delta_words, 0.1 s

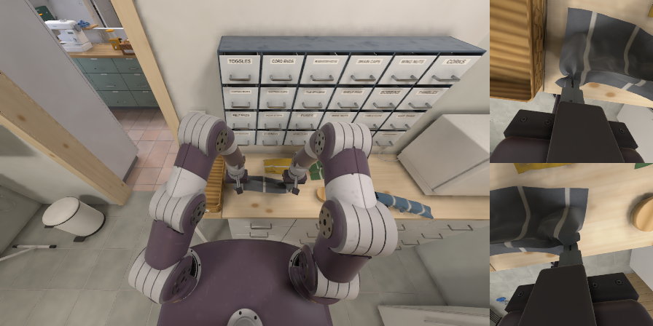R 219 705 408, 1 100 6, 100 0 -2, 2. L -36 705 412, 0 100 7, 100 0 -2, 2. Base. Head 0 52. Camera 830, 0 78 62, 100 0 0

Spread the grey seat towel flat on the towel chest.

R left 1 down 2 near 1 tipaway 0 close 1 L left 1 down 2 near 3 tipaway 0 open 1 B500500500
